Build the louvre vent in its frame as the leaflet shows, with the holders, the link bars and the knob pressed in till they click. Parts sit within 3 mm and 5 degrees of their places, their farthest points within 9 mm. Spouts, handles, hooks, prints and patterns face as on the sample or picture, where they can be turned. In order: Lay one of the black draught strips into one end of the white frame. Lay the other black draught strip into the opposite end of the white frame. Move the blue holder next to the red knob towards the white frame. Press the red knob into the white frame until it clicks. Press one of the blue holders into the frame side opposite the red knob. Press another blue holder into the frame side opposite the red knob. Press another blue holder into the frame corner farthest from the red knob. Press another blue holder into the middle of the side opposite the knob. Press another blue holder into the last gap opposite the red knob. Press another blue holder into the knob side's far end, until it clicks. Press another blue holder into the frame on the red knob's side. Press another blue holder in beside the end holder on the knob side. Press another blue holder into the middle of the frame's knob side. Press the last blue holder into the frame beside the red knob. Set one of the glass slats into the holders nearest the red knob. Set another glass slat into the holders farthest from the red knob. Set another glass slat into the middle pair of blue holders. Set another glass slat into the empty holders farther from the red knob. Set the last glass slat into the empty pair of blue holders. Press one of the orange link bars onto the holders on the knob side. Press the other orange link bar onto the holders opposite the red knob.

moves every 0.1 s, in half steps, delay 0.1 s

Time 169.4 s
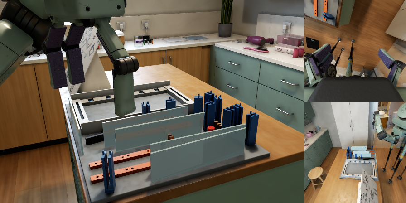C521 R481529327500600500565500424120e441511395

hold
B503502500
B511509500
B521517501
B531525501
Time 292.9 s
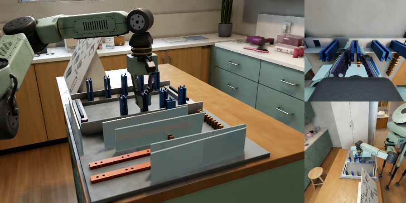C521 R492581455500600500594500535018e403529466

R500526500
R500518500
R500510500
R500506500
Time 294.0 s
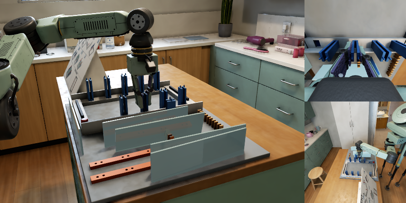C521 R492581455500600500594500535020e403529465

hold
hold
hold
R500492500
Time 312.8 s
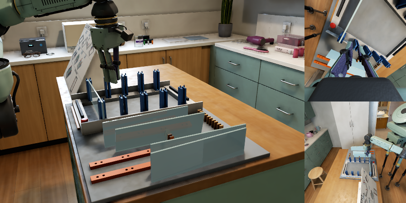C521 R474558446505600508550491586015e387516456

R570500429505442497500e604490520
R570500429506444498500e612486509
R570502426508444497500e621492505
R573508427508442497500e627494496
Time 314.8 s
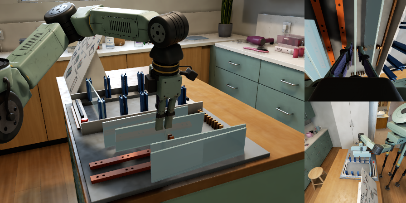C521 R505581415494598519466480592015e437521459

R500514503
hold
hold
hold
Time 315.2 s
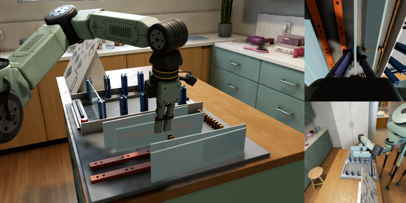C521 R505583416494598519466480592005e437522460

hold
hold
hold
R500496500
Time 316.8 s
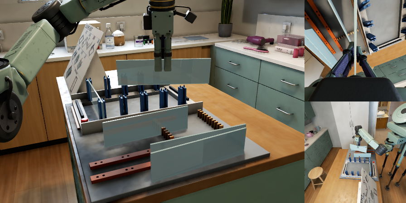C521 R508546439502599513512487598004e428519461

R512500601494558502500e481516511
R512500601494558502500e486506505
R513502598495558503500e497506502
R512500597497558502500
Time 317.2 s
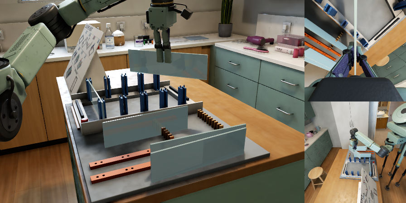C521 R510546462504600506554493584004e425521462

R512502597497556502500
R513504598496556505500e530502494
R511508592497554507500e535490487
R511510582501550504500e538496488
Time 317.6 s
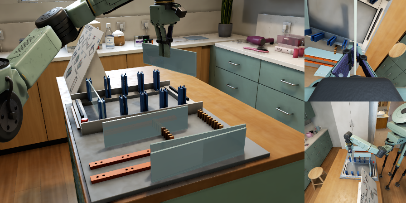C521 R512547483502600500583499555004e432523461

R509520565501538502500e531508495
R508530546501526502500e520514501
R506534525501514502500
R503530508
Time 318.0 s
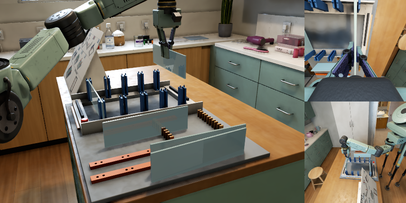C521 R514553494500600499593500536004e436525461

R500518500
hold
hold
hold
R502504499500502500500
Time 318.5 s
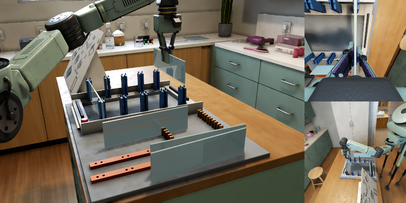C521 R514555494500600500593500536004e436527462

R501510502
R501514502
R500516500
R499520498
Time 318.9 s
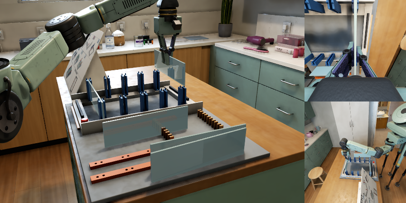C521 R514558494500600500594500535004e435528463

R499524498
R500530500
R500538500
R500544500e487512506
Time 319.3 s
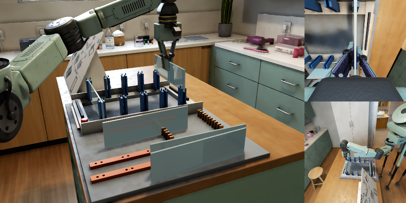C521 R514564494500600500594500535004e433532464

R500546500e483504504
R500542500e485504503
R500536500e492516506
R500528500e493516505
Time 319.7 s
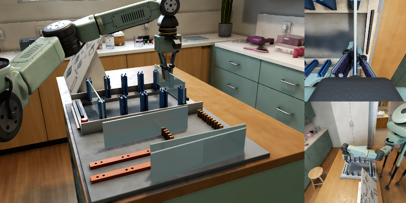C521 R514574494500600500593500536004e430534466

R500520500
R500512500
R500510500
hold
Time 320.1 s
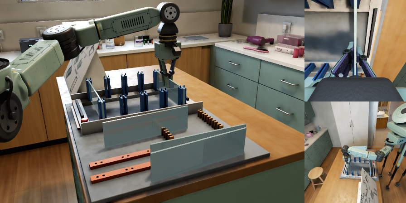C521 R514579494500600500593500536004e430536466

hold
R500502500500500500510
R500502500500500500508
hold
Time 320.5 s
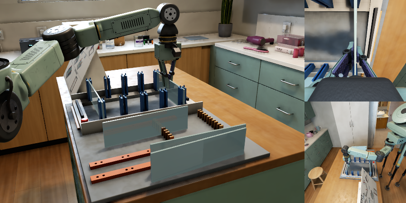C521 R514579494500600499593500535005e430536466

hold
R500496500
R500480500
R499458498500502500504
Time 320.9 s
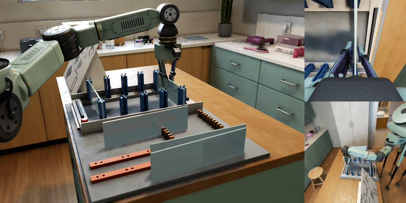C521 R514579494500600499593500536014e430535466

R497438492500506500500
R495432482500512500500
R489440456500526500500
R482458432500544500497
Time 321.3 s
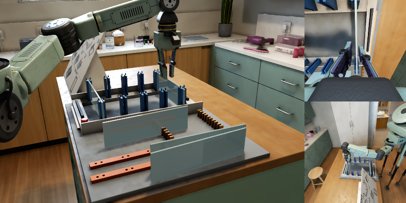C521 R513566491500600500596500529018e429529464

R476474414500556500500
R473486402500562500500
R473496399498566501500
R473500402498566501500
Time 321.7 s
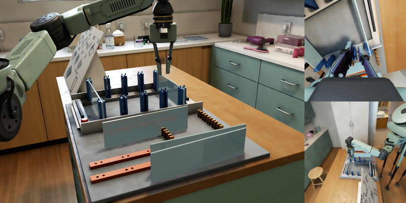C521 R508560471501600501599499487015e421527465

R472502397498566501500e471484496
R471502396498566501500e477478494
R471502396498568501500
R473504399498566501500
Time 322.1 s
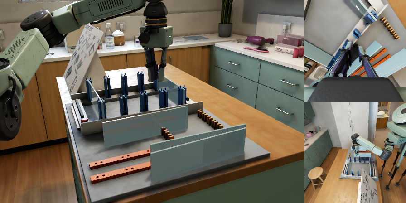C521 R502560452500600501584500446015e417525464

R475512405498562501500
R478522413498556501500e506516505
R483536434498542501500e499498498
R488546455498530501500e494496499
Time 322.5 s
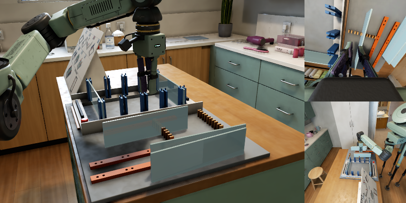C521 R497564430500600501548501412015e417527465

R494544475e495506503
R499536491497506500500e498514504
R500520500
hold
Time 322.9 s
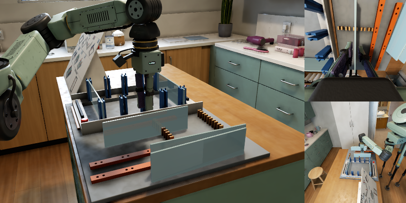C521 R495572425500600501539501408015e416528466

hold
hold
R500514500498498501500
R500528500
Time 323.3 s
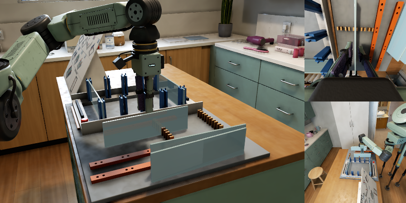C521 R495574426500600500539500408015e416529466

R500538500
R500538500
R500532500
R500522500500500500485
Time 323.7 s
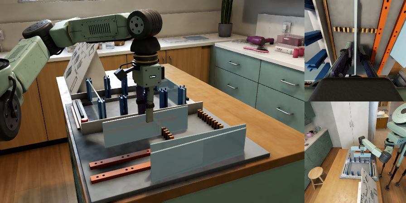C521 R495581426500600499539500408015e416533467

hold
hold
hold
hold
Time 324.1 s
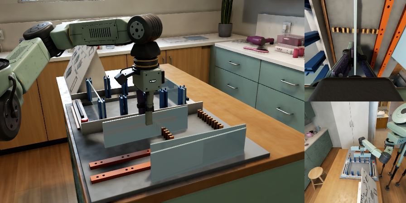C521 R495583426500600499539500408005e416534467

hold
hold
hold
R500498500
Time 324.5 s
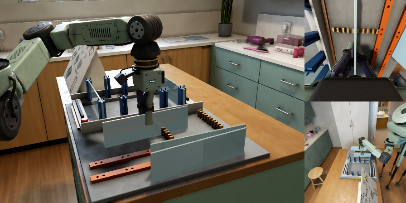C521 R495583426500600500539500408005e416534467

R500486500
R500470500
R500456500
R500446503500498500500
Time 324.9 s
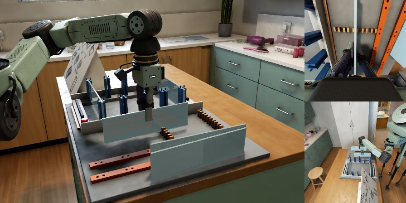C521 R495577426500600499539500408004e416531467

R499430506500494500500
R496412512500490500500
R493400525501480502500
R490400539501470502500e482446478
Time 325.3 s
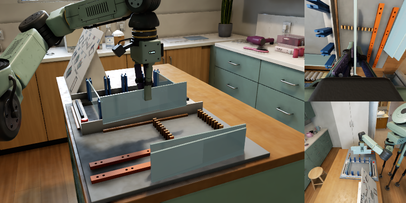C521 R495562428500600499545500411004e416526465

R488422550500460500500e472454481
R486448561502452499500e465468485
R483472570502446499500e462478488
R482488576500440500500e463484489
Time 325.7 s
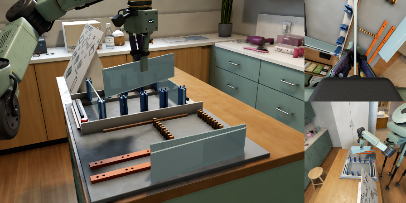C521 R492546442500600500575500434004e408515460

R482496579500438500500e466488490
R482498576501440502500e469488490
R481498577503440500500e473488490
R482500576502440499500e477490492
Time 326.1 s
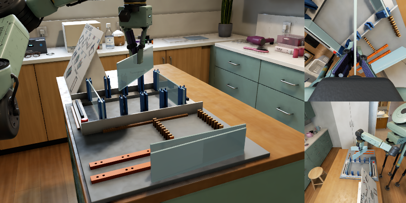C521 R488546459500600500597500474004e402513458

R482502576502440499500e481490491
R482502571500444500500e489494495
R482506564501450502500e496516508
R486512554501458502500e498524514
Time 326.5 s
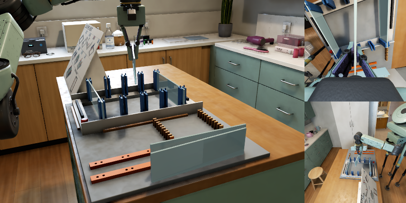C521 R483547475500600499598500518004e399513458

R493524542502466499500
R493530529502476499500
R496528515500488500500
R498524504
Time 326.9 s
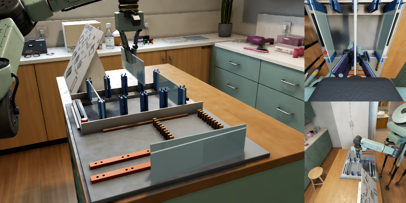C521 R482553481500600500593500536004e398516460

R502516499
hold
R499498498
hold
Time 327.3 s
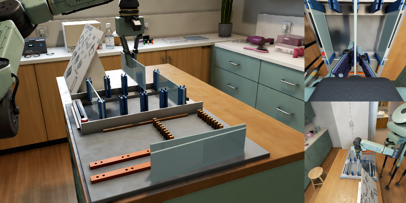C521 R482555481500600500593500536004e398517460

hold
R500504500
R500510500500502500500
R500514500
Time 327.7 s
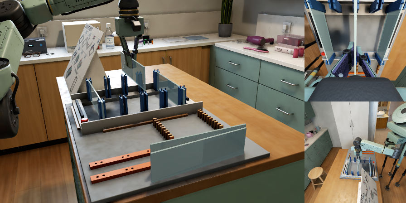C521 R482556481500600500593500536004e397518460

R500516500
R498518501
R498522501
R500532500
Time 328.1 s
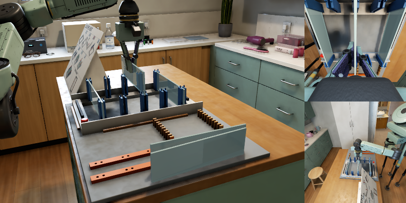C521 R482561481500600500594500535004e396520461

R500540500
R500542500
R500544500
R499542498
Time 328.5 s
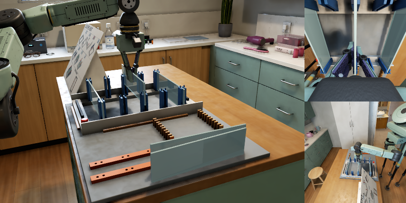C521 R482571481500600500594500535004e395524463

R500538500
R500528500
R500520500
R500514500
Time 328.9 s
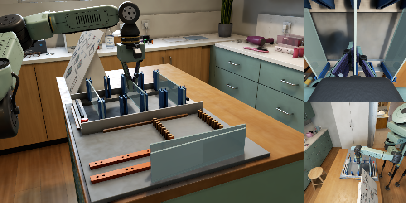C521 R482577481500600500594500535004e394527463

R500510500
hold
hold
R499504498500500500510
R499504498500500500508
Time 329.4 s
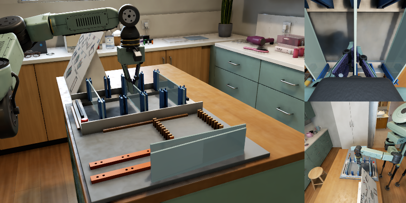C521 R482579481500600500594500535004e394528464

hold
hold
R500488500
R500470500
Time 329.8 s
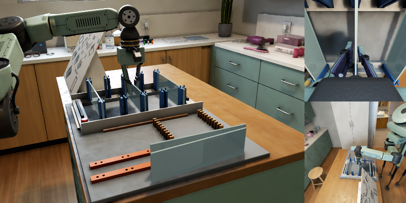C521 R482579481500600500594500535014e394528464

R502452499500498500503
R504442492500496500500
R512442475500488500500
R523446450500476500500
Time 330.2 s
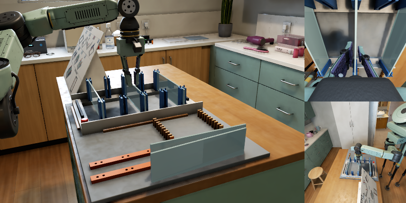C521 R482568480500600500593500538017e396522462

R532462424501464502496e526472492
R540474401501452502500e534480496
R545488390500446500500e543492502
R548496388499444498500e551496503
